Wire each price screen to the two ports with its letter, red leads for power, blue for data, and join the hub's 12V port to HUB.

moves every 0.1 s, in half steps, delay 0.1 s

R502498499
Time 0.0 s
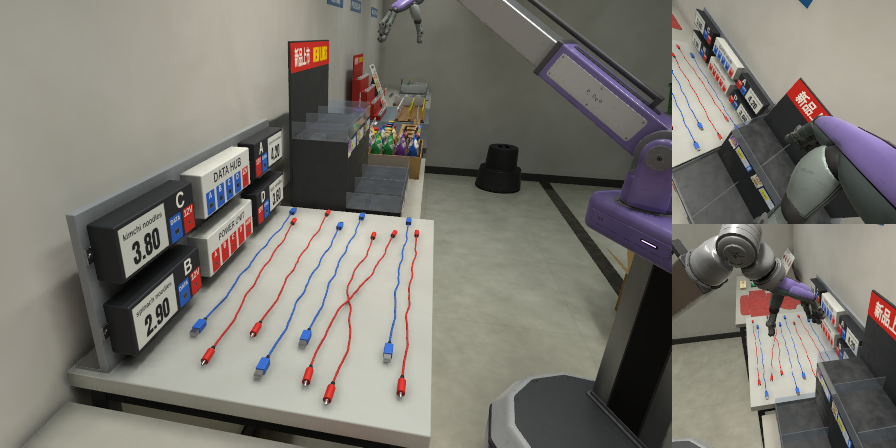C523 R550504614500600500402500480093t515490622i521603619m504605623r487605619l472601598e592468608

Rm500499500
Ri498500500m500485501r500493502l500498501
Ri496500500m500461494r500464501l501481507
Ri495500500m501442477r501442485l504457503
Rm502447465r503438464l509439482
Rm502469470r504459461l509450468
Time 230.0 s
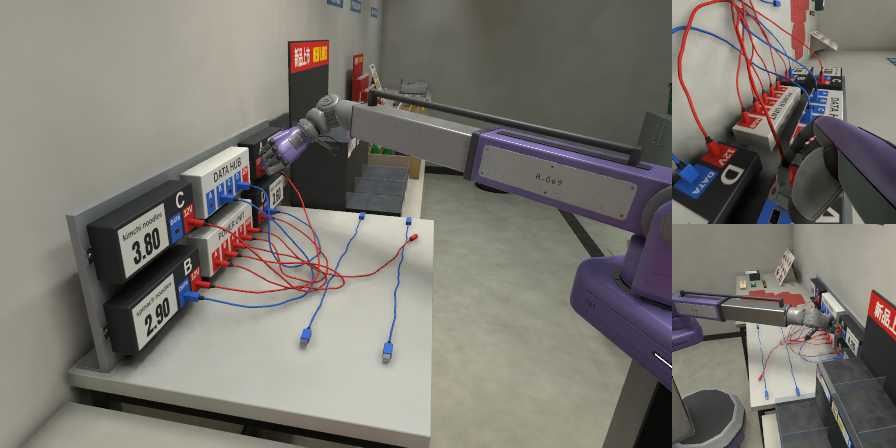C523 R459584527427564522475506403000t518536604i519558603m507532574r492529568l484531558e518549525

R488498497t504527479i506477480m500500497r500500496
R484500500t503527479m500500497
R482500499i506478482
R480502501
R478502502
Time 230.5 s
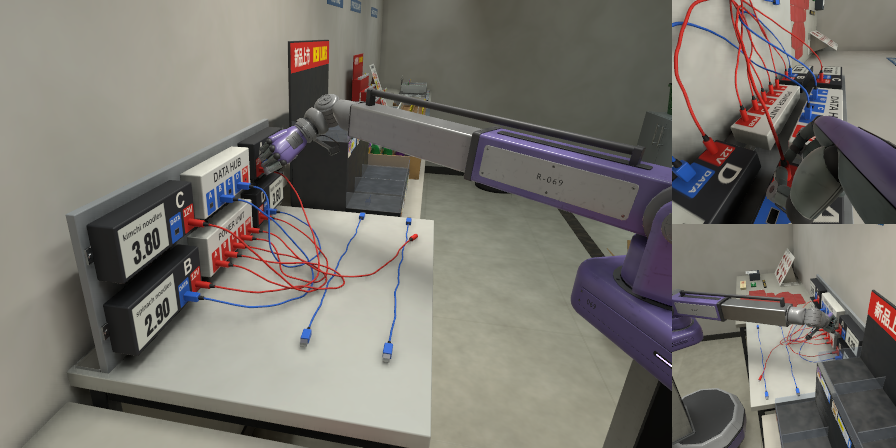C523 R457584526427564522476506403000t521536604i519557602m507532570r492528565l483531556e516549525

hold
R481504502
hold
hold
R493502501
R502500499t500521486i504483488
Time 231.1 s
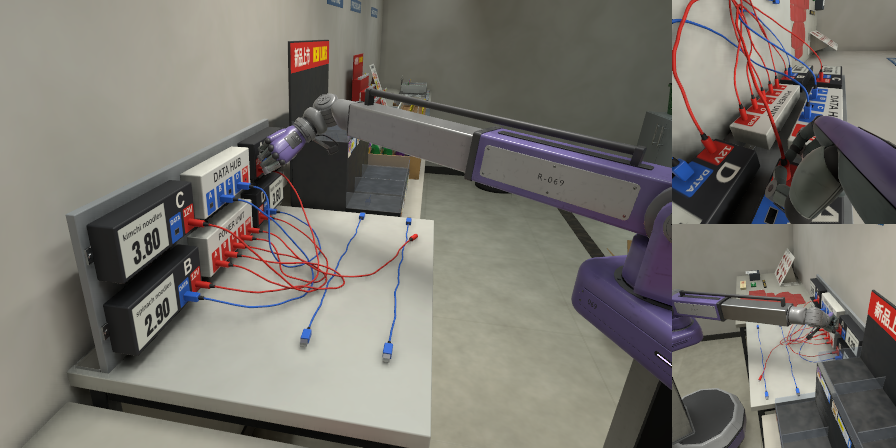C523 R457584526427564522476506403000t522536604i519557602m507532570r492528565l483531556e516549525

R506500498t499508496i501494497r500500499
R508498497t500500499i500500499r500500501l500500501
Rt501499499i500500499r499500500l500500499
Rt501499499i500500499r500500499l501500500
R503496498t501499499i500500499r500500499l501500500
R506492498500502500500t501499499l500500501
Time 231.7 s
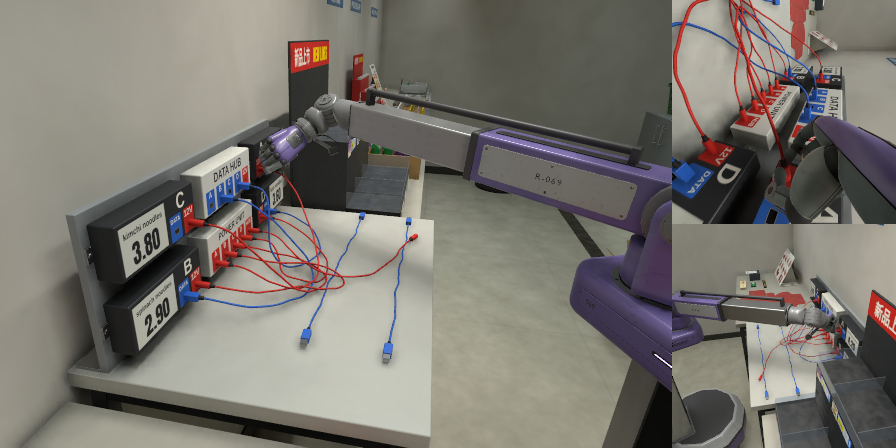C523 R458584526427564522476506403000t522534605i519559603m507532570r492528565l483531556e517549525

R516472495498508501500t500495499i500504500m500500502r500500501l500500502
R529454492498518501500t497494500i499506502m500502506r500501506l499500506
R547450488501530502500t496497500i499505502m500501506l499501510
R563462486501538502500m500502511r500500506l500500507
R571476487500540503500m500502507r500501503l500500503
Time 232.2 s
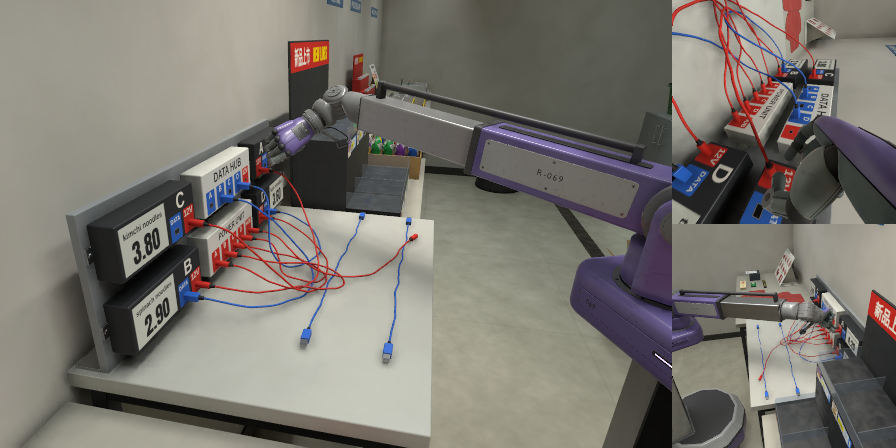C523 R465576525431564533461505408005t519529604i518565604m507533576r492529571l482531563e528542516

R573486493500542503500t499501500m499503506r500501503l500500505
R572496497501542502500m499502504r500501503
R572500497500542500500r499501503
R570506495500540500500r499501502l500501502
R569510497501540502500m500501502r499501502
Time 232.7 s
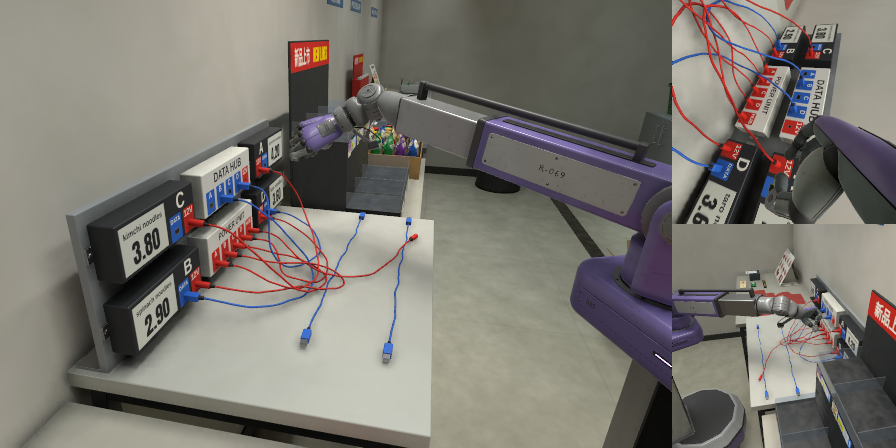C523 R482574525444563553433504426005t518530604i518565604m506536584r492530576l482531568e544542502

R566516496501542502500m500501502l500501502
R562522497501542502500
R559530497501542502500
R556536496500542500500m500500501l501501501
R555542495502542499500
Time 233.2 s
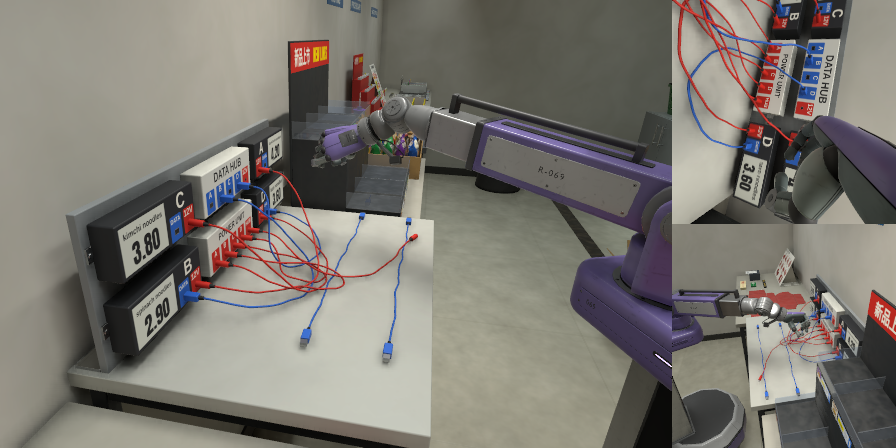C523 R501580525468562571410503457005t518531604i518565604m506536586r491531578l481532570e559549484

R552544495502540499500
R550548496503542500500
R550548499501542502500
R549550497500542500500
R550550499502542499500
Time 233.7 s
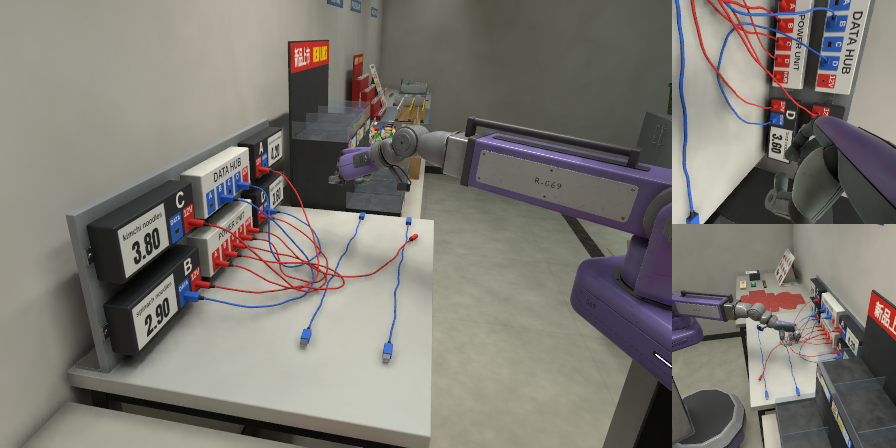C523 R515592525495562578400502492005t518531604i518565604m506536587r491531579l482532570e564559472

R547550498502542499500
R546550500502542499500
R545552502502542499500
R547556501502542499500
R550558499502542499500
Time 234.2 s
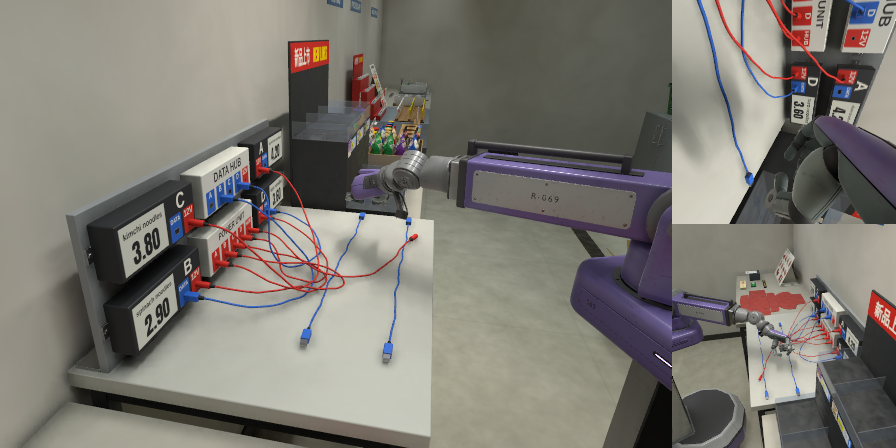C523 R528605525523561576404502528005t518531604i518565604m506536587r491531579l482532570e563570465

R553558496502542499500
R549552494502538499500
R542544495502530499500
R526526497500518500500
R509510498
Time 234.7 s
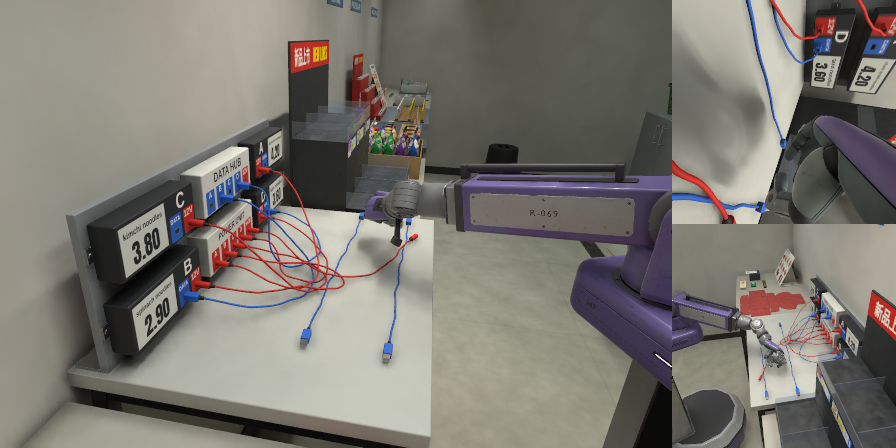C523 R540618523544560567416501555005t518531604i518565604m506536587r491531579l482532570e562580462

hold
hold
hold
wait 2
R501500502
hold
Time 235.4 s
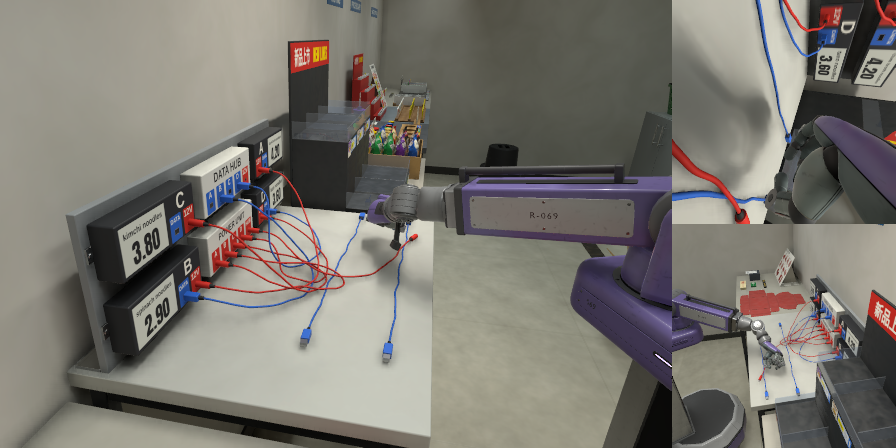C523 R540618523545560566417501556005t518531604i518565604m506536587r491531579l482532570e562580462

R500500500
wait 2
R500500500
B496502500
B485506500
B472512500
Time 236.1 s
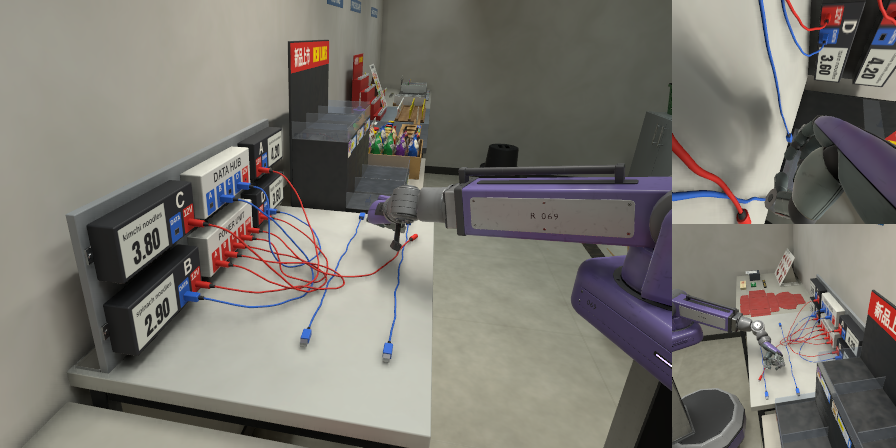C523 R542619523546560566417501556005t518531604i518565604m506536587r491531579l482532570e565580462

R507496499500500500500 B466514500
B472512500
B486506500
R494502499
hold
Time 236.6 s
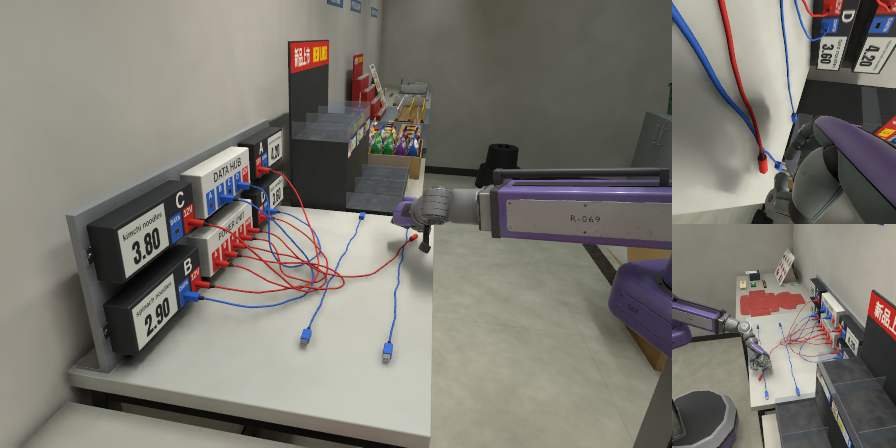C523 R555619520545560566417501556005t518531604i518565604m506536587r491531579l482532570e576580460

hold
hold
R513514513499502498500t500501500i500499500
R521530527498502497500t500502500r500500499
R521540529498502497500t500505498i501496498m500499497r501499496l501500498
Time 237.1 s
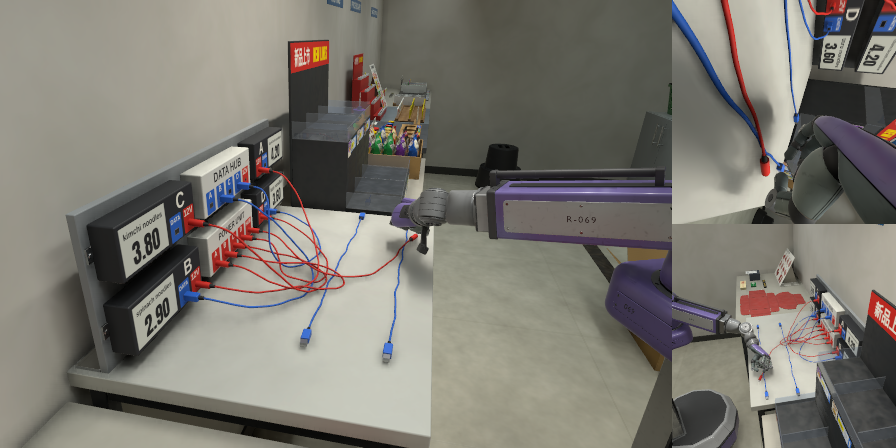C523 R557622523547560565418503557004t518531604i518565604m506536587r491531579l482532570e577582462

R515536519499502498500t500500499i500499500m500500501r500500499l500501500
R507522509t500499500m500500501l500500501
hold
hold
R502500499t500501500i500499500
